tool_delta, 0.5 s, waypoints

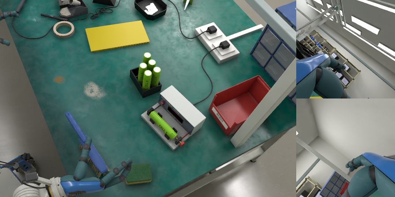R -40 725 285, 46 -11 88, 89 3 -46, 96, tips 15 -12 123, 21 106 124, 4 106 125. L -418 801 766, 98 -16 -11, -6 26 -96, 96, tips 15 12 123, 21 -106 124, 4 -106 125. Base. Camera 1104, 7 85 53, 100 -9 0

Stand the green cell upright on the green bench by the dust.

R496510496500500501500 L502506508500499501500 B508427632
